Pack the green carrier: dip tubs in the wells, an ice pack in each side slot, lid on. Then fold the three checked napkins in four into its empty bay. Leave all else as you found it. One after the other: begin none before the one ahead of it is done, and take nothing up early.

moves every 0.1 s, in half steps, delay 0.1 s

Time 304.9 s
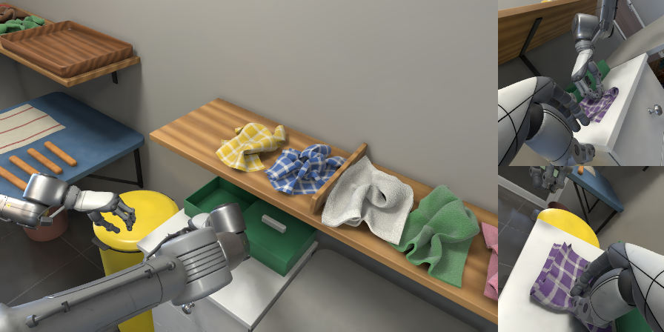C537 R480720441498600502443497582000t518548631i525561634m506557633r489544566e487625348 L424709446545589505411546492026t515470634i525428635m507428635r489457571e293660433

Rt499500501i500498500m500500501r500501497
Rt499498501i500499500m500501501r500501497
Rt499496502i500500501r500501498
Rm500501501r500501500
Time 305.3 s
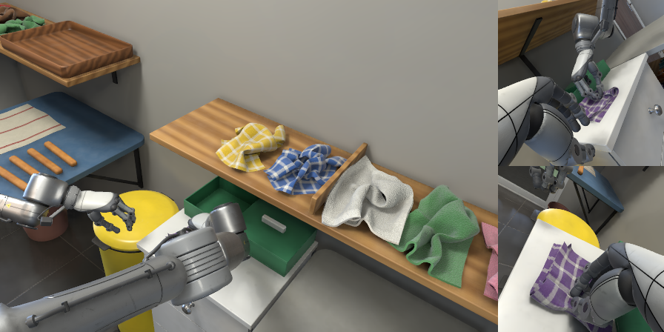C537 R480720441498600502443497582000t518545632i525561635m506558634r489545562e487625348 L424709446545589505411546492026t515470634i525428635m507428635r489457571e293660433

Rt499496501r500500502
Rt499497501r500500503
Rr500499503
Rr500499503
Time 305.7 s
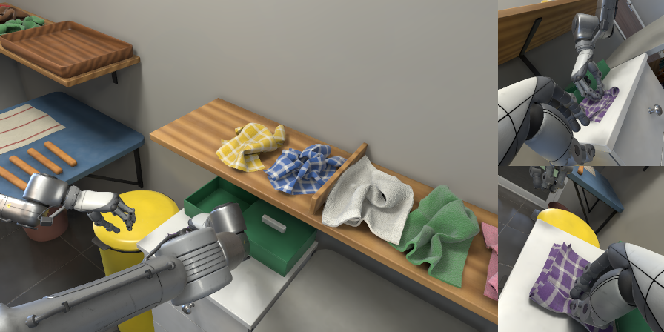C537 R480720441499600502443497582001t517542633i525561635m506559635r489545565e487625348 L424709446545589505411546492026t515470634i525428635m507428635r489457571e293660433

Rt500498501i500501500r500499503
Rt500503499i500498499m500499499
Rt501511496i499495498m500495498r500501500
Rt502518493i499492497m500492496r500501497
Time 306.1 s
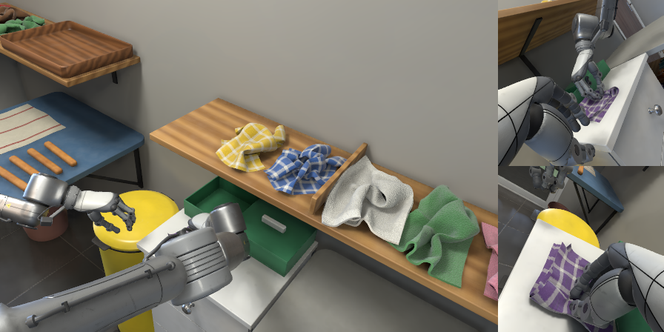C537 R480720441499600502443497582000t518546632i525559634m506557634r489544568e487625348 L424709446545589505411546492026t515470634i525428635m507428635r489457571e293660433

Rt501515494i499493497m500493497
Rt501512495r500500497
Rt501512495r500501497
Rt501512495m499493497
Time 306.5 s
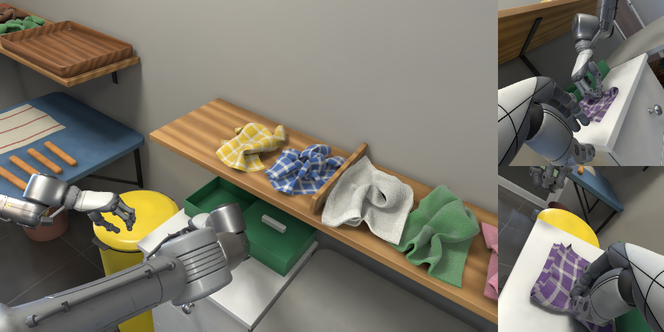C537 R480720441499600502443497582000t518549632i525558634m507556634r489545563e487625348 L424709446545589505411546492026t515470634i525428635m507428635r489457571e293660433

Rt501512495r500501497
Rt501512495i499493498
Rt501513495r500501498
Rt501512495
Rt501513495i498492497
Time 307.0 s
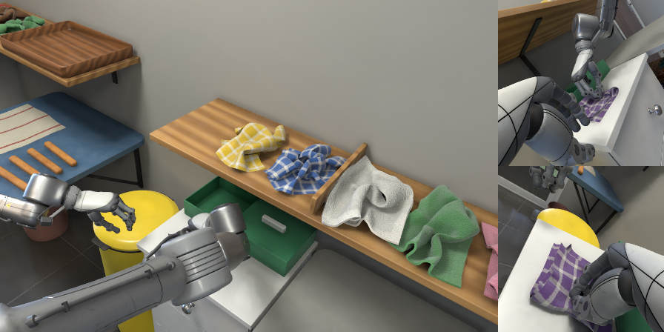C537 R480720441499600502443497582000t519549632i526558635m506555634r489547560e487625348 L424709446545589505411546492026t515470634i525428635m507428635r489457571e293660433

Rt501513495
R497494497t501513494m500493496
R497488497503500500500t501513494m500492496
R497476497507500502500t501513494i498492497
R495462497512500505500t501513494
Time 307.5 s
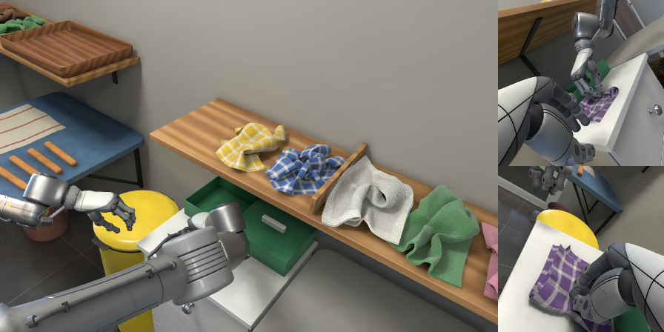C537 R480718441498600504443495582000t519550632i526558635m507556634r489547560e489623347 L424709446545589505411546492026t515470634i525428635m507428635r489457571e293660433

R492456496515502506500t501513495
R487456497517506505500t501513495
R483456498518510506500t501513495
R482458497518514506500t501513494i498491496
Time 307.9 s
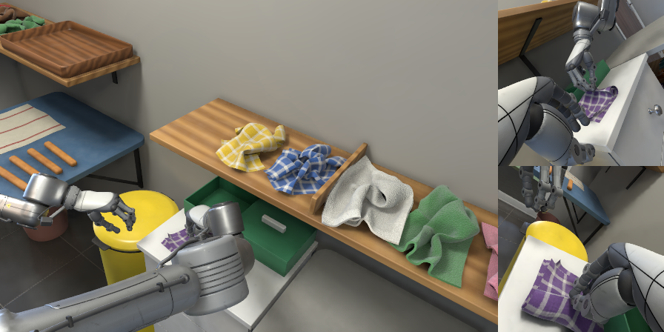C537 R477709442495599516446484583000t519550632i526559635m507556635r489547560e496620339 L424709446546589505411546492026t515470634i525428635m507428635r489457571e293660433

R481460495518516506500t501513494
R481460495517518505500t501513494
R481460495515518506500t501513494i497491497
R481460492515516506500t501513494
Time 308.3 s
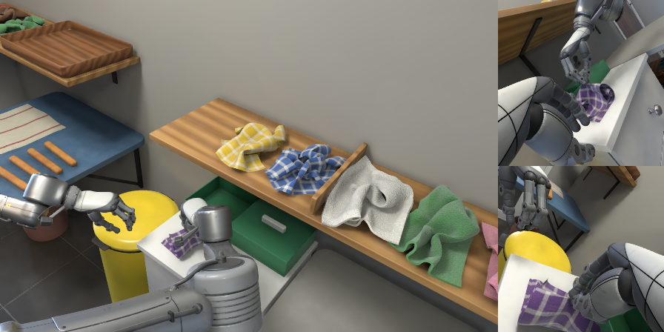C537 R473700442494596528458472586000t519550632i526559635m507556635r489547560e501622330 L424709446546589505411546492026t515470634i525428635m507428635r489457571e293660433

R482460491514516507500t501513494
R484458490514516507500t501513494i498490496
R481458490513516510500t501513494
R481460487513516510500t501513494
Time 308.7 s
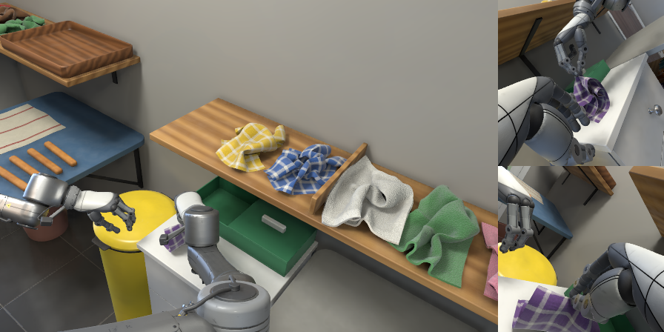C537 R469692441494592538470462588000t519550632i526559635m507556635r489547560e504626321 L424709446546589505411546492026t515470634i525428635m507428635r489457571e293660433

R483462486510516510500t501513494
R487466487509514508500t501513494
R487474490508510506500t501513494
R491482492505508506500t501513494
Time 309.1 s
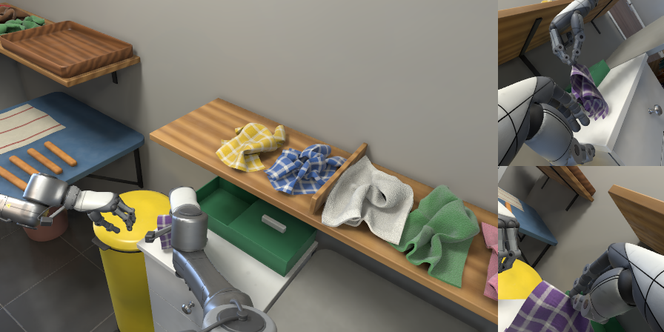C537 R466685439493589545482454587000t519550632i526559635m507556635r489547560e505631315 L424709446545589505411546492026t515470634i525428635m507428635r489457571e293660433

R496490495t501513494
R497494497501502502500t501513494
Rt501513494
Rt501513494
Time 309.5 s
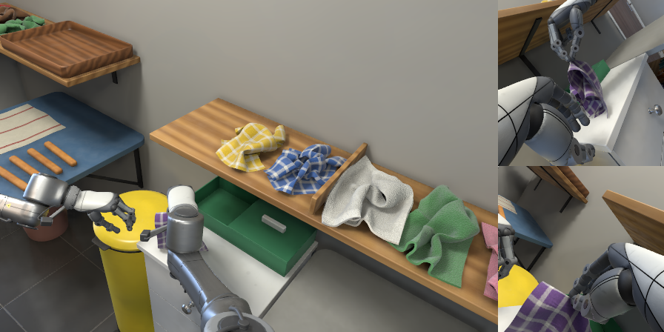C537 R465683439492588546485453587000t519550632i526559635m507556635r489547560e505632314 L424709446545589505411546492026t515470634i525428635m507428635r489457571e293660433

R500500497t501513494
Rt501513494
Rt501513494
R500500497t501513494
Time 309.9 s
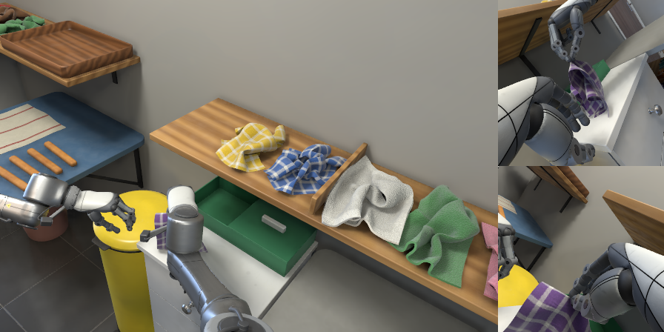C537 R465684439492588546484453587000t519550632i526559635m507556635r489547560e505632314 L424709446545589505411546492026t515470634i525428635m507428635r489457571e293660433

Rt501513494
Rt501513494
Rt501513494
Rt501513494
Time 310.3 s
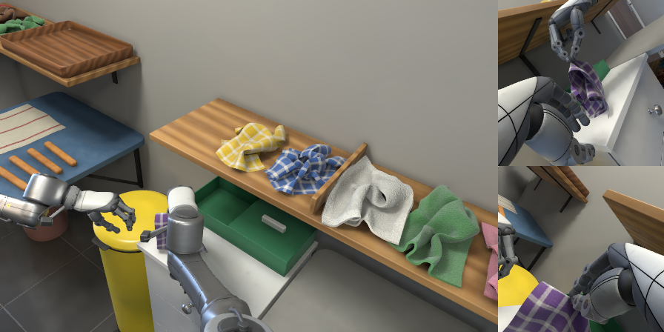C537 R466684439492588546484453587000t519550632i526559635m507556635r489547560e505632314 L424709446545589505411546492026t515470634i525428635m507428635r489457571e293660433

Rt501513494
Rt501513494
Rt501513494
Rt501513494
